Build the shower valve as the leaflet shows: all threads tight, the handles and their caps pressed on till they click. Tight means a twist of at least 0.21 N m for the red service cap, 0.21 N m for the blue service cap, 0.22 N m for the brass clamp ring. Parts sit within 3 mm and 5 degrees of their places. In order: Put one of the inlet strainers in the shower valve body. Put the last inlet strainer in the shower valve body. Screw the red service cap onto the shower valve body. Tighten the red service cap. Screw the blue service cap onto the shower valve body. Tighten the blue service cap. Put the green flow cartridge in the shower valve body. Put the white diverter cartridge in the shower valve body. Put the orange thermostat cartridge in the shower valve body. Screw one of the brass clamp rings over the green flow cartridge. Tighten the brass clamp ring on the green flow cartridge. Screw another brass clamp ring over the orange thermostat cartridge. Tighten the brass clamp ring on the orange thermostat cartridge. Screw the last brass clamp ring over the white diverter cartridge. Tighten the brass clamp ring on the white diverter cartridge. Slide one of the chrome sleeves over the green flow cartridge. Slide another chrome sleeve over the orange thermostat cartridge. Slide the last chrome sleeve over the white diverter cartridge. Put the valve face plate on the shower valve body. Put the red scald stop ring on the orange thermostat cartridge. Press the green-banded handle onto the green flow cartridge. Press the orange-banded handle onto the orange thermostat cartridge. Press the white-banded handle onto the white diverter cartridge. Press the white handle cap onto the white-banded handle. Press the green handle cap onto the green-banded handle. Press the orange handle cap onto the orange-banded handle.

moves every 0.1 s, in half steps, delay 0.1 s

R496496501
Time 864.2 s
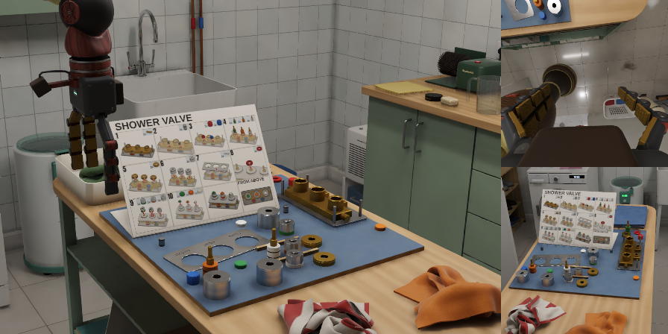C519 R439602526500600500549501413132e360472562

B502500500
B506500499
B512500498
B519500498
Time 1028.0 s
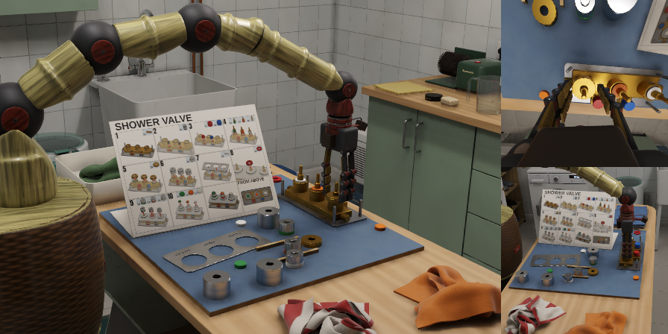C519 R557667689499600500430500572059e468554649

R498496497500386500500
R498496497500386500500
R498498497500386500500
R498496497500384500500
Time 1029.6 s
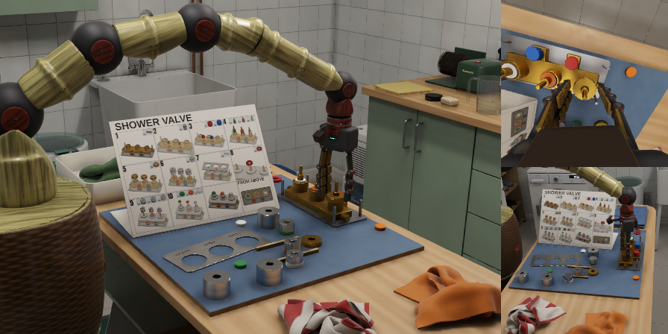C519 R557667689499600500582500443059e469554649

R496498498500386500500
R496496498500384500500
R498496497500392500482
R498496497500428500500
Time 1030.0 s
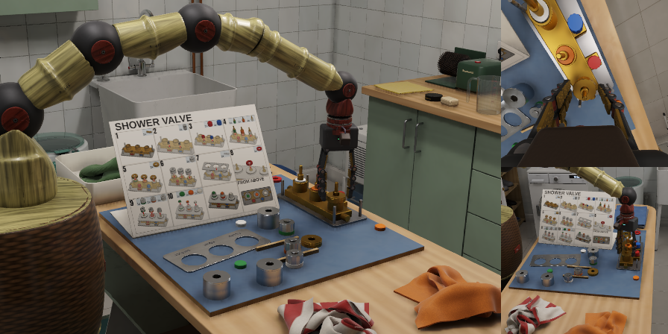C519 R557667689500600500597501523059e468554649

R498496497502468499500
R498496497502490499500
R499496498500502500500
R499496498500542500500
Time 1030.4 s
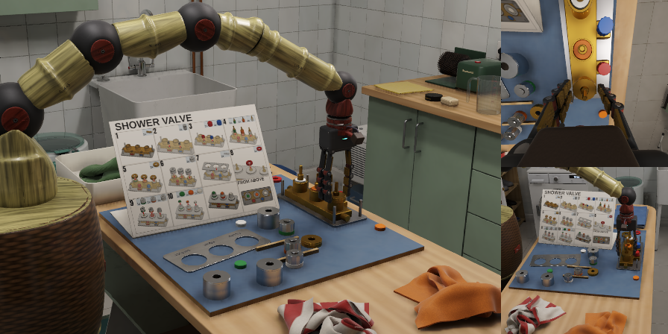C519 R557667689500600500584500554055e468553648

R499498498500588500500
R499498498500612500500
R497498499502614499500
R497498499502614499500
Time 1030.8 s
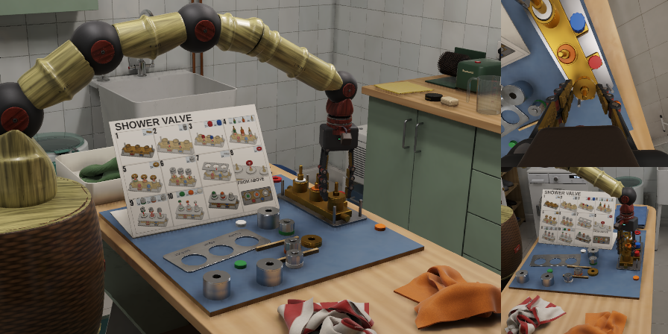C519 R557667689500600500600500505051e469554649

R497498499502616499500
R497498499502616499500
R497498499502614499500
R497498499500614500500
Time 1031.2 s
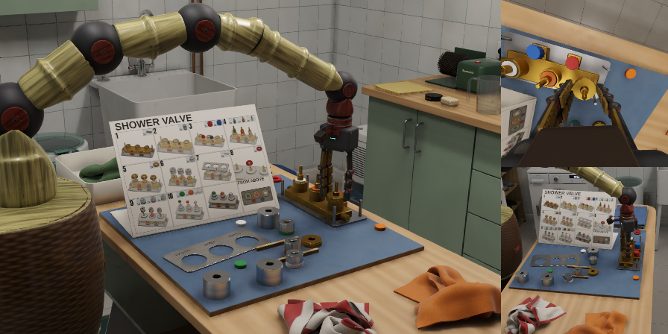C519 R557667689500600500571500429050e468554649

R497498499500616500500
R497498499502616499500
R497498499502614499500
R497498499502614499500
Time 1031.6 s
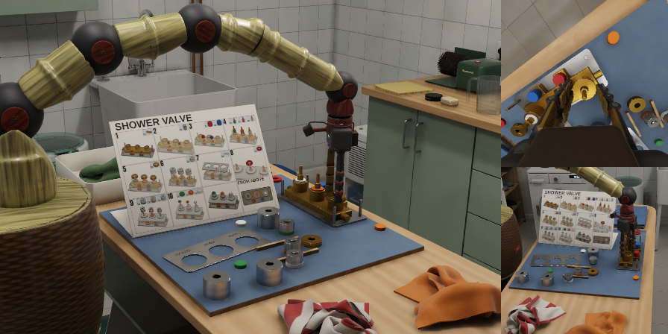C519 R557667689500600500495500400050e469554649

R497498499502614499500
R497498499502614499500
R497498499502616499500
R497498499502616499500
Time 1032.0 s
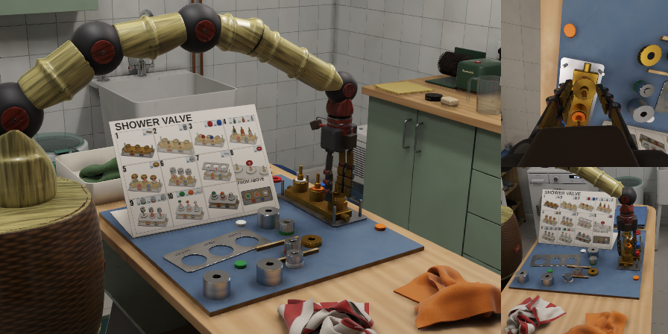C519 R557667689500600500423499437050e469554649

R497498499502614499500
R497498499502614499500
R497498499501616497500
R498498501501616497500
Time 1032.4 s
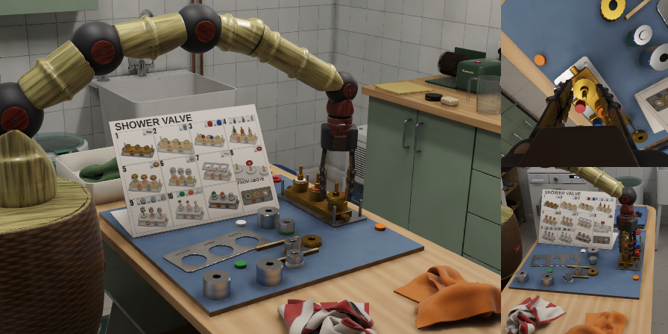C519 R557667689499600500400499505050e469554649

R498498501501608497500
R497496499501568497500
hold
R497496499499504498500
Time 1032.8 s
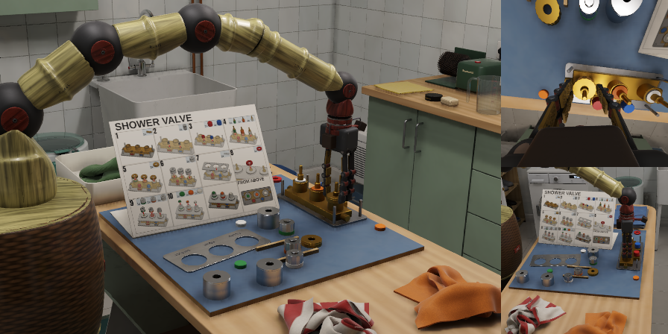C519 R557668689500600500435500576050e469554649

hold
hold
R497496499500502500510
R497496499500504500508
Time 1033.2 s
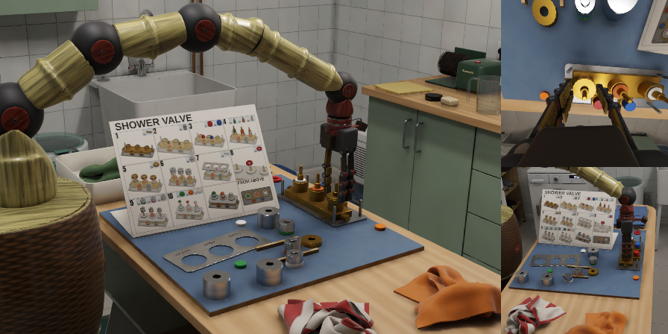C519 R557668689500600500436500577050e468554649

R497496499499506498500
R497496499501500497500
R497496499500462500500
R499496498500420500500
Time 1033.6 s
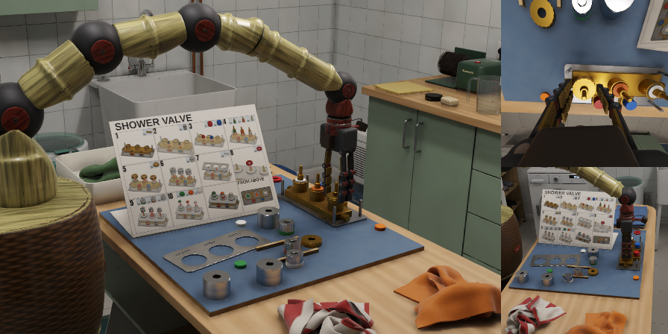C519 R556668689500600500438500579055e468554649

R501498497500398500500
R498496497500394500500
R498496497500394500500
R498496497500394500500
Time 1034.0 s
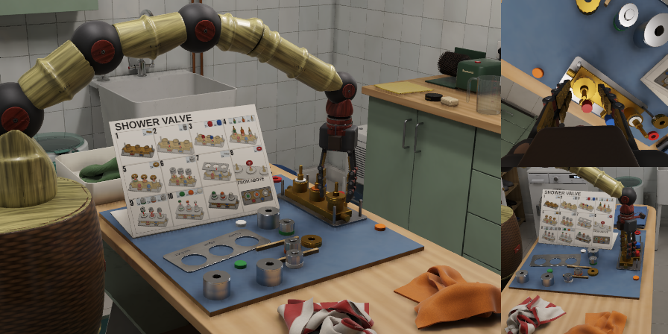C519 R557668689500600500403500524059e468554649

R498496497500394500500
R498496497500396500500
R498496497500396500500
R498496497500394500500
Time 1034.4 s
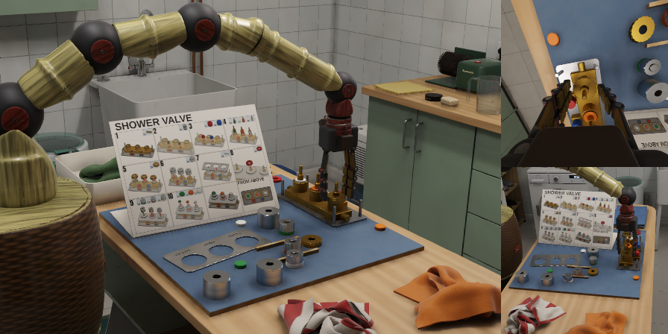C519 R557668689500600500413500450059e468554649

R499496498500394500500
R499496498500394500500
R498496497500394500500
R498496497499396498500
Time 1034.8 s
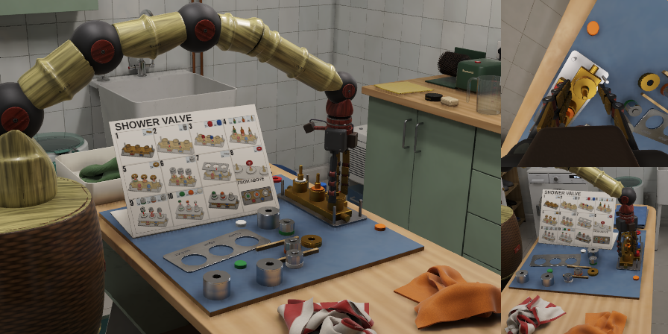C519 R557668689500600500473500404059e468554649

R498496497499396498500
R497496499498394501500
R498496497498394501500
R499498498500394500500
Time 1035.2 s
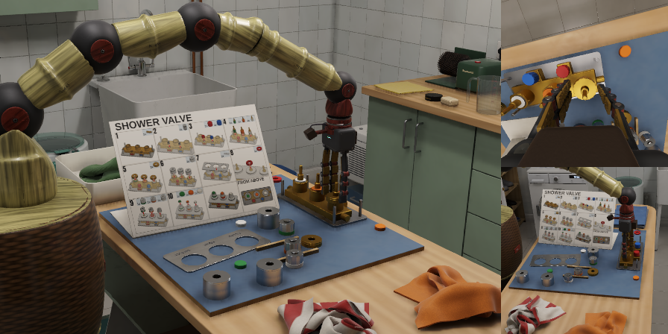C519 R557667689500600500539500408059e468554649

R498496497500396500500
R498496497500396500500
R498496497500394500500
R498496497500394500500
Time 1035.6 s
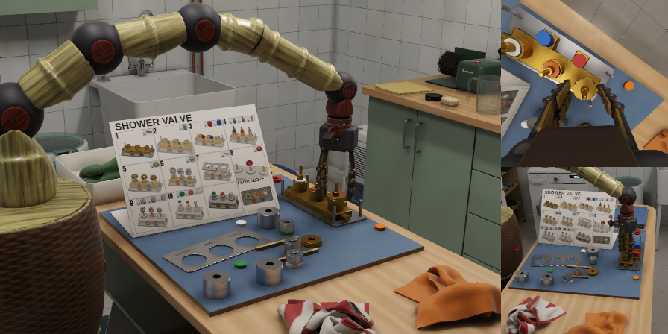C519 R557668689500600500595500470059e468554649

R499496498500394500500
R497496499500402500482
R496498498500434500500
R496496498500470500500
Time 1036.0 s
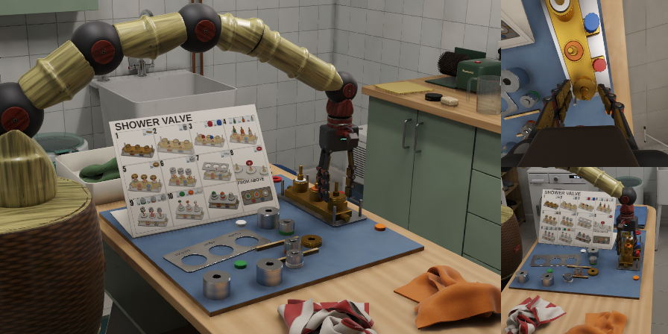C519 R557667689500600500590500543059e469554649

R498496497500490500500
R499496498500502500500
R498496497502538499500
R498496497502578499500
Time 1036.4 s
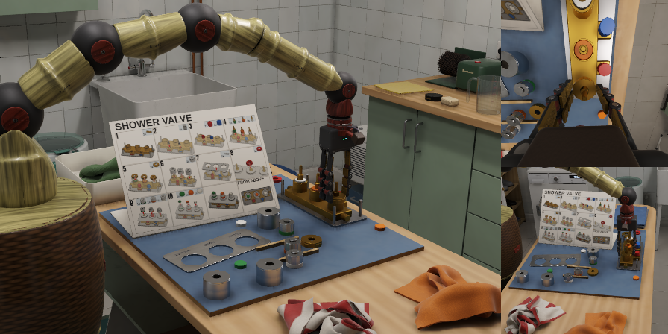C519 R557668689500600500584501555051e469554649

R498496497500600500500
R498496497500604500500
R498496497500604500500
R498496497500604500500
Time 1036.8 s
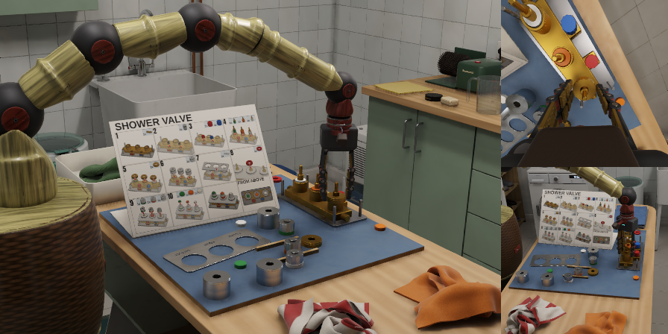C519 R557668689500600500600500494050e468554649

R496496498502604499500
R496496498502604499500
R496496498500604500500
R496496498500604500500
